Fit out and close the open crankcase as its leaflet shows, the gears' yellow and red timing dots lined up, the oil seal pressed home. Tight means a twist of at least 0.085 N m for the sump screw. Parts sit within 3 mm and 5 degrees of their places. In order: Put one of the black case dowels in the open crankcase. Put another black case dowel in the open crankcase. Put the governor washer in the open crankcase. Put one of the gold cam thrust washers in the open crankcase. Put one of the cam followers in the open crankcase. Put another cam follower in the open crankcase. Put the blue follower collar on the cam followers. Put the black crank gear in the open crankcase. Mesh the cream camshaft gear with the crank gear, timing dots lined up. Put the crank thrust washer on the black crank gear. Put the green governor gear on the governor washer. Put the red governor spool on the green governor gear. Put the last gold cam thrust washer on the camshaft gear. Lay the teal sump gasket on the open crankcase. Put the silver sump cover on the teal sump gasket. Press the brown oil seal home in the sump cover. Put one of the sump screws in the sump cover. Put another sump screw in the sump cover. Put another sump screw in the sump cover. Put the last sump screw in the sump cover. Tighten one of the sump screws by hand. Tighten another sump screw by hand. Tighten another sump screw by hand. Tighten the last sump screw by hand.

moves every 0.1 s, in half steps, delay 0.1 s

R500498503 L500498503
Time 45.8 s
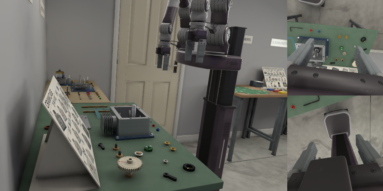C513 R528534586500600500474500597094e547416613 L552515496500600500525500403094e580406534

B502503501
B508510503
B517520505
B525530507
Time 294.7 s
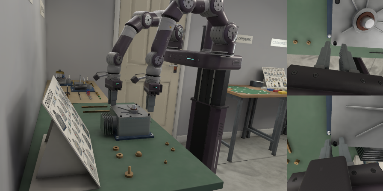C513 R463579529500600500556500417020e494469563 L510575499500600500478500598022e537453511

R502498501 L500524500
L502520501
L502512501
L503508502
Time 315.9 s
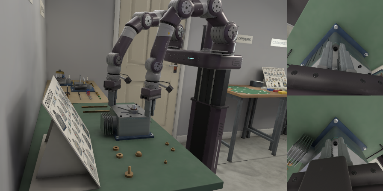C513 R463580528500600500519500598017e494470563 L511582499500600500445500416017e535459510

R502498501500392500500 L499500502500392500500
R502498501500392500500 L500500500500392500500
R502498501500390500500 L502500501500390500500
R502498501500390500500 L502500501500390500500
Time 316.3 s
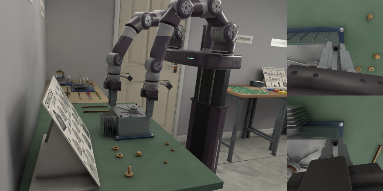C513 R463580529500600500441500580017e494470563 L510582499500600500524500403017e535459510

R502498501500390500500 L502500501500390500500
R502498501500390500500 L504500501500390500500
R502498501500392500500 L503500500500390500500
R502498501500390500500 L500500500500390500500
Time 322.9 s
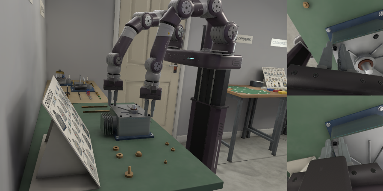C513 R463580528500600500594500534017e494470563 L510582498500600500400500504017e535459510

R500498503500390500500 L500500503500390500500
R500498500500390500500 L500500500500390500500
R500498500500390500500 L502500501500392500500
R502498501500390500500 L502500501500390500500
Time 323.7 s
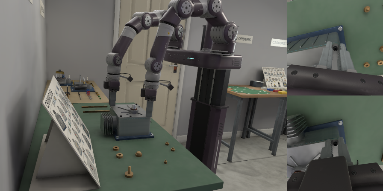C513 R463580529500600499459500591017e494470563 L510582499500600500504500400017e535459510

R502498501500390500500 L502500501500390500500
R502498501500390500500 L502500501500390500500
R502498501500390500500 L500500500500390500500
R502498501500390500500 L500500500500390500500
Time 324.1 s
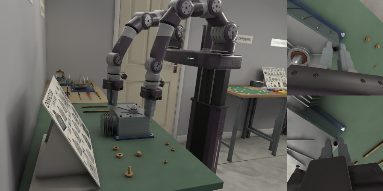C513 R463580529500600500405500531017e494470563 L510582499500600500576500435017e535459510

R502498501500392500500 L502500501499390502500
R502498501500390500500 L503500500500390500500
R502498501500390500500 L502500501500390500500
R502498501498392499500 L502500501500392500500
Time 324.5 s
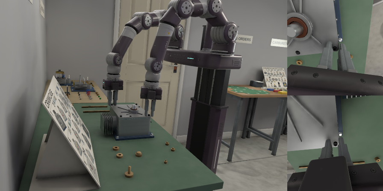C513 R463580529500600500413500451017e494470563 L510582499500600500599500512017e535459510

R502498501498390499500 L503500502500390500500
R502498501499390502500 L502500501500390500500
R502498501499390502500 L502498501500390500500
R502498501500392500500 L503498500500390500500
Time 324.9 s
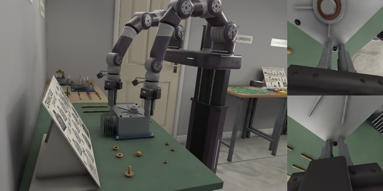C513 R463580529500600500487500401017e494470563 L510582499500600500550500587017e535459510

R502498501500390500500 L502500501500390500500
R502498501498398499500 L502498501500398500500
R502498501498436499500 L502498501500436500500
R500498503500476500500
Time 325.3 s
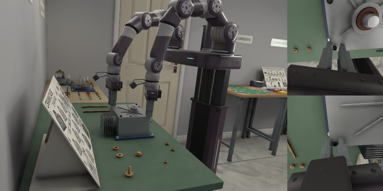C513 R463580528500600500550500414017e494470563 L510582499500600501486500599017e535459510

L502498501500496500500
R502498501500500500483 L502498501500500500483
hold
hold
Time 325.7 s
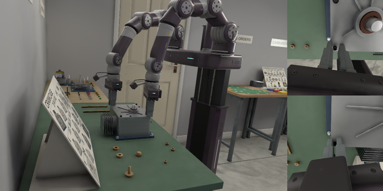C513 R463580529500600500555500416009e494470563 L510582498500600501482499598009e535459510

hold
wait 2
R502498501500546500500 L500500503499546502500
R502498501500592500500 L500500503499592502500
R502498501500610500500 L500500503500608500500
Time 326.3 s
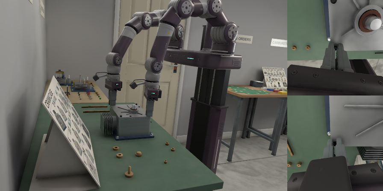C513 R463580529500600500533500406009e494470563 L510582498500600500506500600009e535459510

R502498501502610501500 L500500503500610500500
R502498501502610501500 L500500503500610500500
R502498501500608500500 L502500504500610500500
R502498501500608500500 L502500504500610500500
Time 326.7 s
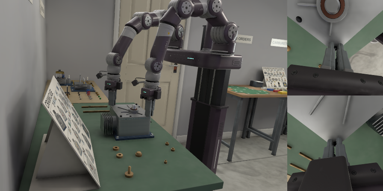C513 R463580529500600500462500407009e494470563 L510582498500600500570500572009e535459510

R502498501500610500500 L502500504500612500500
R502498501500610500500 L502500504500610500500
R502498501500610500500 L502500504500610500500
R502498501500610500500 L502500504500610500500
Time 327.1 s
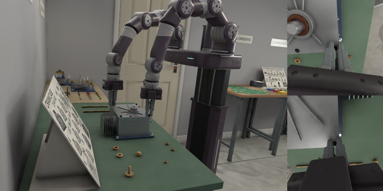C513 R463580529500600500403500475009e494470563 L510582498500600500599500487009e535459510

R502498501500610500500 L502500504500610500500
R502498501500610500500 L502500504500610500500
R503498502500610500500 L502500504500612500500
R503498502500610500500 L500500503500612500500
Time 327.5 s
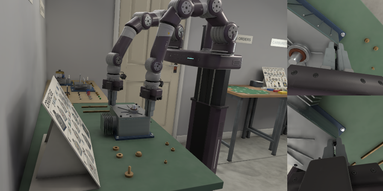C513 R462580528500600500411500545009e494470563 L510582498500600500566500425009e535459510

R503500502500610500500 L500500503500610500500
R503500502501610498500 L500500503500610500500
R503500502500610500500 L500500503500612500500
R502500501500610500500 L500500503500610500500
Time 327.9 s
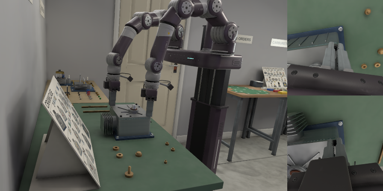C513 R463580529500600500473500596009e494470563 L510582498500600500489500401009e535459510

R502500501500612500500 L502500504500612500500
R502500501500610500500 L503500502500610500500
R502500501500610500500 L503502502500610500500
R502500501500612500500 L503502502500610500500
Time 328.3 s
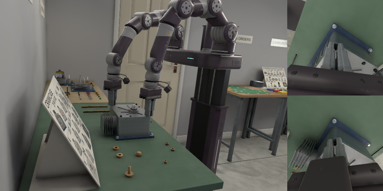C513 R463580529500600500552500585009e494471563 L510582499500600500419500441008e535459510

R502500501500610503500 L503502502500610500500
R500500503502610501500 L502502501500612500500
R502500501500610500500 L502502501500610500500
R503500502500610500500 L502502501500610500500
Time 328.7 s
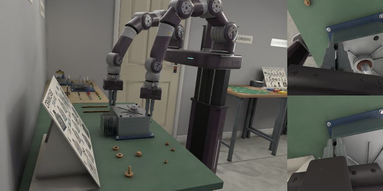C513 R463580528500600500598500520009e494471563 L510582499500600500402500519009e535459510

R503500502500602500500 L502502501500602500500
R503500502500566500500 L502502501500566500500
hold
hold
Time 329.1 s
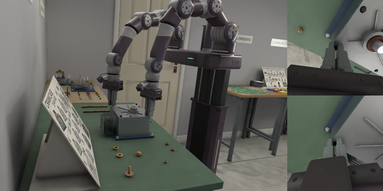C513 R462580528500600499588500453009e494471563 L510582499500600500436500577009e535459510

hold
R503500502501500498513 L500502503500500500514
hold
R503500502500500500500
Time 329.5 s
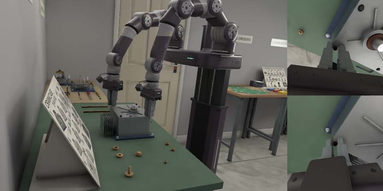C513 R463580529500600500587500451022e494471563 L510582499500600500437500578022e535459510

hold
R500492503 L502492501
R498482506 L503474500
R492476514500500500518 L510464490500496500518
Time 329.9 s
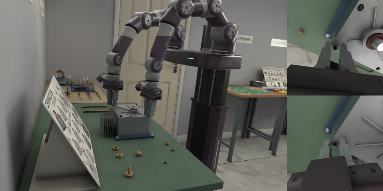C513 R462579529500600500587500451022e494470563 L510581499500600500438500578023e535459510

R485480528 L520472475500488500500
R474488543 L532486459500482500500
R466496555 L539496444500478500500
R468502553 L535508447500478500500
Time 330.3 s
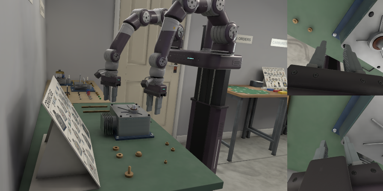C513 R458576536500600500587500451040e491466566 L515576492500600500430500572041e539454506

R476506542 L528518461500484500500
R484504526 L517516480497492500500
L507506493497496500500
L503500500
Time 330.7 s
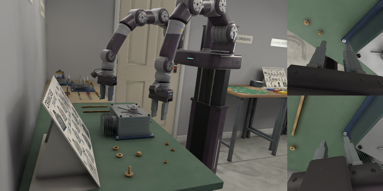C513 R453577543500600500587500451040e487466571 L520579484500600500423500564041e542456500

hold
hold
hold
hold
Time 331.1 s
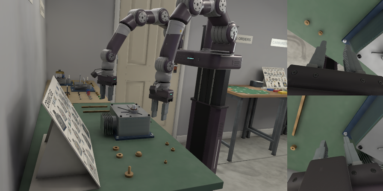C513 R453577543500600500587500451040e487466571 L520579484500600500423500564041e542456500

hold
hold
hold
hold
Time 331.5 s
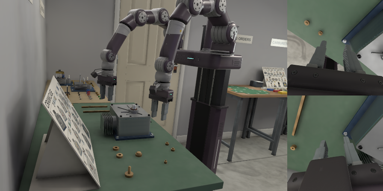C513 R453577543500600500587500451040e487466571 L520579484500600500423500564041e542456500

hold
hold
hold
hold
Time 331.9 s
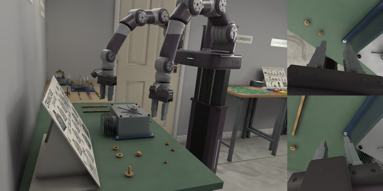C513 R453577543500600500587500451040e487466571 L520579484500600500423500564041e542456500

done
